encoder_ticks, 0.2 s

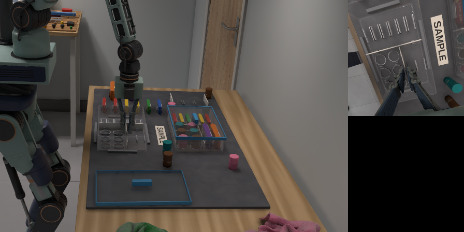R joints 31 38 0 121 0 20 59, 378 -206 65, 0 0 -100, 100 1 0, 10. Torso joints 407. Base. Camera 298 -1783 822, 14 90 -41, 99 -12 8
2396,2485,2049,3430,2043,2276,2724,10,407,0,0,2048

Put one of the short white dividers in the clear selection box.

2386,2423,2045,3437,2049,2331,2731,18,407,0,0,2048
